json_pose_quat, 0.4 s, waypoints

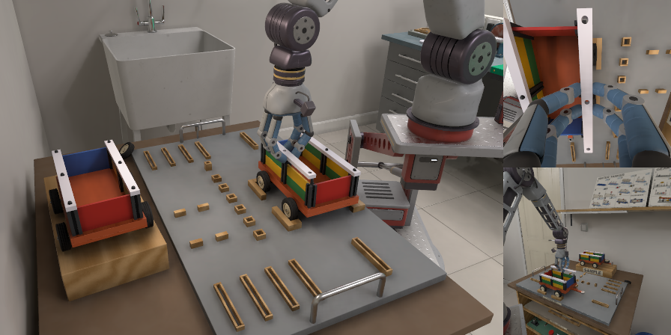R 549 -405 147, 1 -1 -100, 49 -87 1, 9, tips 18 -13 146, 18 13 146, -18 13 145, -18 -13 146. Base. Camera 1342 -412 546, -87 -7 -48, -8 100 1
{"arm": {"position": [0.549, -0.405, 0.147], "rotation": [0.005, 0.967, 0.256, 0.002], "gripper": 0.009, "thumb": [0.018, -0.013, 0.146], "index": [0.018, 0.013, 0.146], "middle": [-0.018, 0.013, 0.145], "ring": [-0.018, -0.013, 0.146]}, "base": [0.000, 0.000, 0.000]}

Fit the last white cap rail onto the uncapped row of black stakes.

{"arm": {"position": [0.546, -0.399, 0.144], "rotation": [0.002, 0.967, 0.256, 0.001], "gripper": 0.000, "thumb": [0.018, 0.010, 0.133], "index": [0.018, -0.020, 0.126], "middle": [-0.018, -0.020, 0.126], "ring": [-0.018, 0.020, 0.126]}}
